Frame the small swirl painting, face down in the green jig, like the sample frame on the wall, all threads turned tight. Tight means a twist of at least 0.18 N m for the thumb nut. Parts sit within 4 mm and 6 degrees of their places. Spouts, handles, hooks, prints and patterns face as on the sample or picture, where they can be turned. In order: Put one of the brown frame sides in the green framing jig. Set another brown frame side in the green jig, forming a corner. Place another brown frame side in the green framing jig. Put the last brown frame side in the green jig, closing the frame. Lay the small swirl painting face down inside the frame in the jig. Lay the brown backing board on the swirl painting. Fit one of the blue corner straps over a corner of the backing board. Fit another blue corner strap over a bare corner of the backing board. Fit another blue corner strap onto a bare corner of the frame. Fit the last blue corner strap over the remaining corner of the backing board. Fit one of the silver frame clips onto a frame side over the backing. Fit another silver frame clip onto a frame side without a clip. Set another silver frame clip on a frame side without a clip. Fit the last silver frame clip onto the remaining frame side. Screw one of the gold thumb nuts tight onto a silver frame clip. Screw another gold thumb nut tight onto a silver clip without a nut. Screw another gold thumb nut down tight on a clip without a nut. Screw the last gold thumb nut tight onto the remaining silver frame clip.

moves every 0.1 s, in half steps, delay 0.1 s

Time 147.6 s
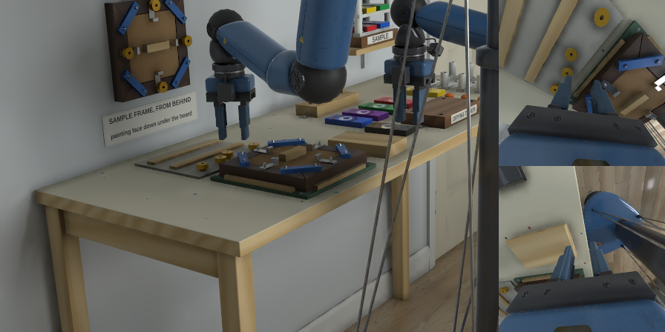C517 R581614682500600500577500436032e653569650 L485617678501600500597499478038e527573613

L483500501502494501500
hold
L500498500
hold
hold
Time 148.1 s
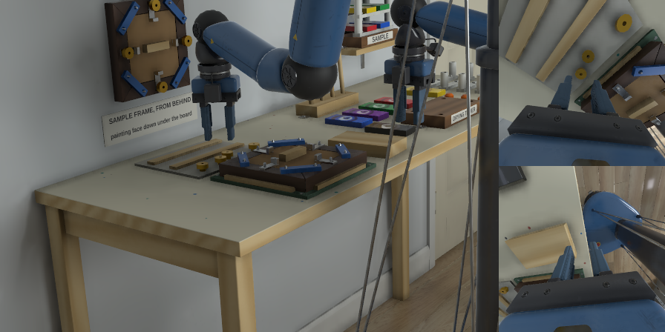C517 R581614682500600500577500436032e653569650 L480617679500600500599500484038e525572615

hold
L500506500
L500514500500502500500
L499528502
L497538503500502500500
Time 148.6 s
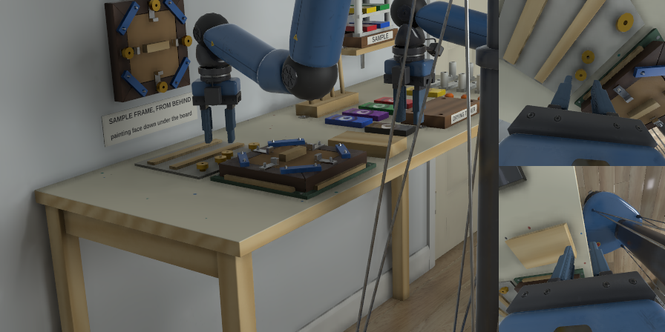C517 R581614682500600500577500436032e653569650 L480619679500600500598500483038e525572614

L499540502500502500500
L499534502500502500500
L500522500
L502510501
L502504501
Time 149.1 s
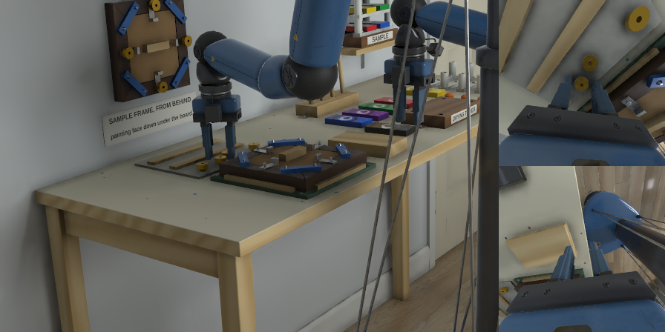C517 R581614682500600500577500436032e653569650 L480628680500600500598500481038e525572614

hold
hold
L498500499500500500462
hold
hold
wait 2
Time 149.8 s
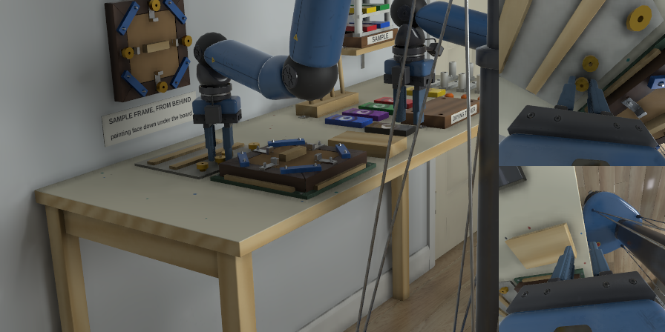C517 R581614682500600500577500436032e653569650 L480628680500600500598500481023e525572614

hold
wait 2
L502492501
L502482501
L503466500
L507452495500496500500
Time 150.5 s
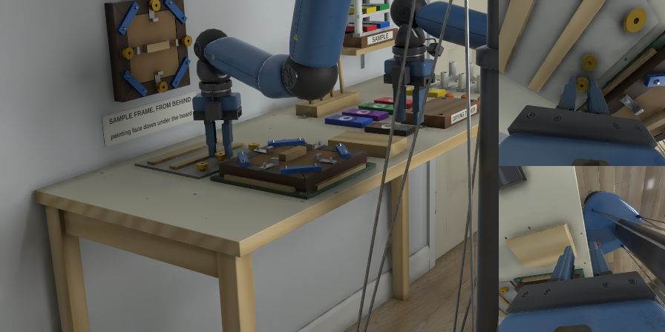C517 R581614682500600500577500436032e653569650 L480625680500600500598500481023e525572614

L521450491500486500500
L536458486500476500500
L558472479500466500500
L570488473498456499500
L567496474498458499500
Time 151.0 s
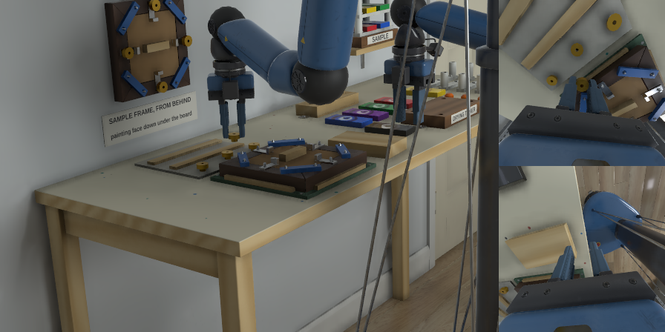C517 R581614682500600500577500436032e653569650 L490615676500600500600500503023e529574610

L555498479500466500500
L535500487500478500500
L515502495500488500500
L506500500
hold
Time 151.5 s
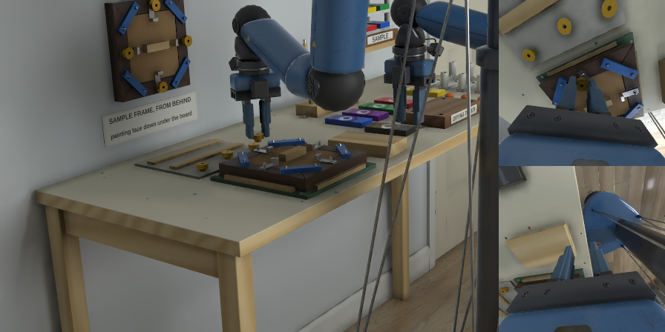C517 R581614682500600500577500436032e653569650 L500615672499600500596501527023e535575603

hold
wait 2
L498504506
L498506511
L498508509
L499510504
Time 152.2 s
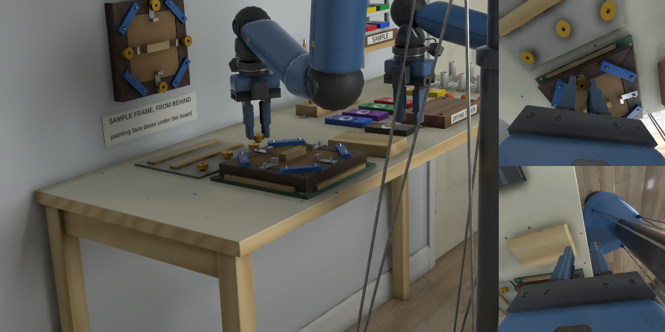C517 R581614682500600500577500436032e653569650 L500616674500600500596500526023e535575603

L500510500
L501510498
L500510500
L500508500
L500508500
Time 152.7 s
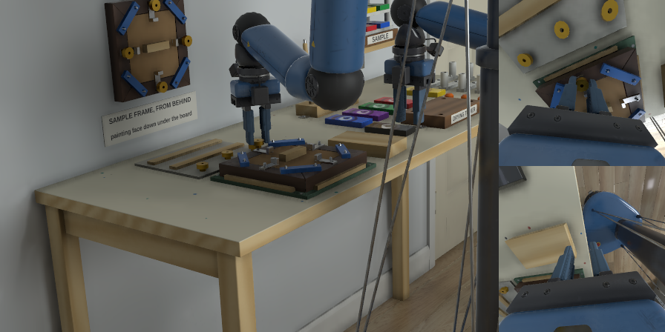C517 R581614682500600500577500436032e653569650 L500619674499600500596500526023e535575603

L500506500
L500506500
hold
hold
L501506498500528500500
L501506498500560500500
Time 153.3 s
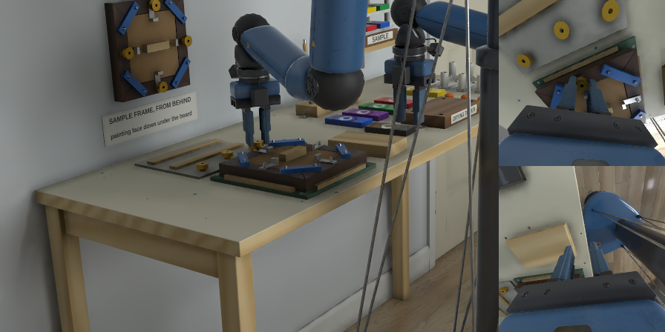C517 R581614681500600500577500436032e653569650 L500619674500600500597500524023e535575603

L501506498498588499500
L501506498498608499500
L501506498500618500500
L501506498500618500500
L501506498500618500500
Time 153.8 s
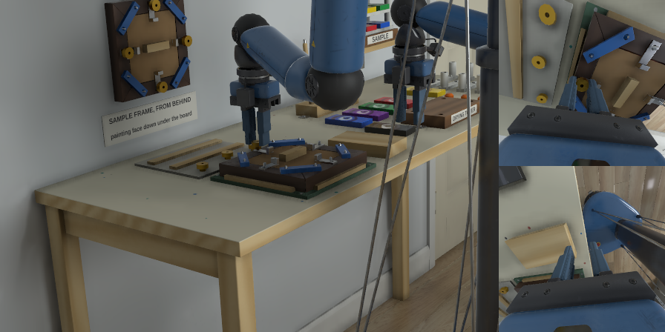C517 R581614681500600500577500436032e653569650 L500619674500600500577500437023e535575603

L501506498500620500500
L501506498500620500500
L501504498499620502500
L501504498499620502500
L501504498500620500500
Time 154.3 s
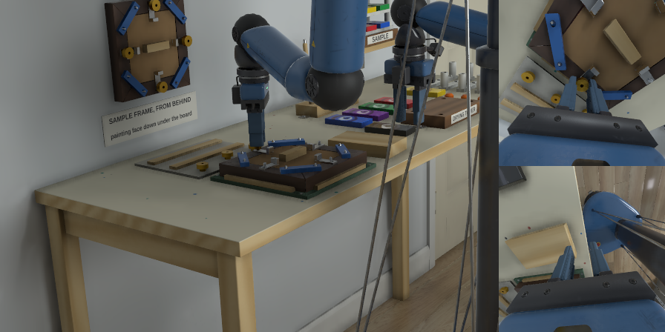C517 R581614682500600500577500436032e653569650 L500619674500600500477500403023e535575603

L501504498498618499500
L501504498498618499500
L501502498500620500500
L501502498500620500500
L501502498499620502500
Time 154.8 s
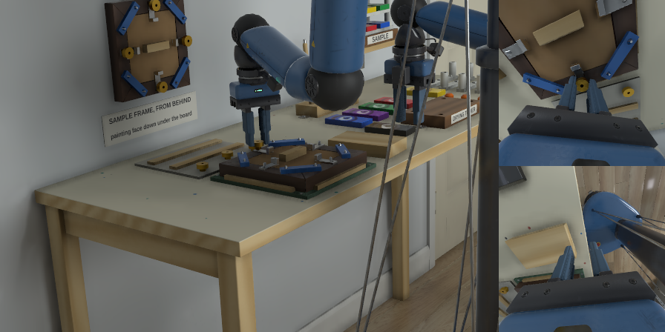C517 R581614682500600500577500436032e653569650 L500619674500600501402500478023e535575603

L501502498499618502500
L501502498500618500500
L501502498500620500500
L501502498500620500500
L501500498500618500500
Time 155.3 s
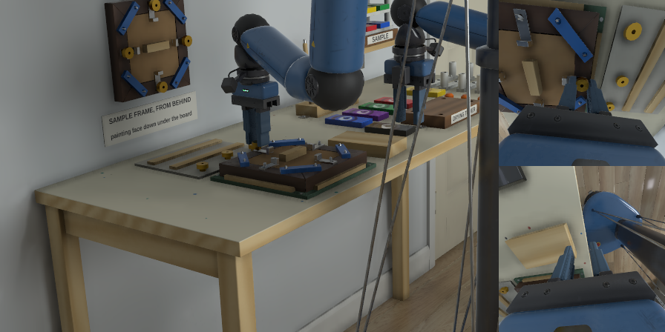C517 R581614682500600500577500436032e653569650 L500619674500600500438500579023e535575603

L501500498500618500500
L501500498500618500500
L501500498500618500500
L501500498500614500500
L500500500500596500500
